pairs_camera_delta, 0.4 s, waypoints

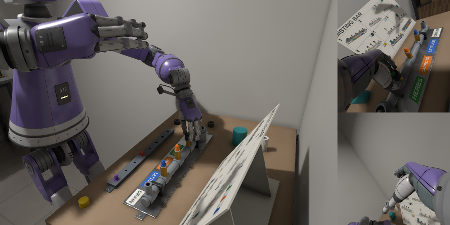R -99 -137 404, 52 -15 84, 83 -13 -54, 96, tips 15 -12 123, 21 106 124, 4 106 125, -13 107 122. L 75 84 810, 4 91 42, -39 -37 84, 42, tips 15 -19 124, 24 -75 125, 6 -76 125, -10 -40 66. Base. Camera 1356, -4 -91 -42

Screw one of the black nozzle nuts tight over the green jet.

R: position x=+0 y=+0 z=+0 rotation rx=+0.1 ry=+0.0 rz=+0.1 | L: position x=+2 y=+1 z=+0 rotation rx=-2.1 ry=-43.7 rz=-19.9 grip=-6 thumb thumb_x=+0 thumb_y=-4 thumb_z=+0 index index_x=+0 index_y=+5 index_z=+0 middle middle_x=+0 middle_y=+5 middle_z=+0 ring ring_x=+0 ring_y=+0 ring_z=-1 | base forward=+0 left=+0 turn_left=+0.0
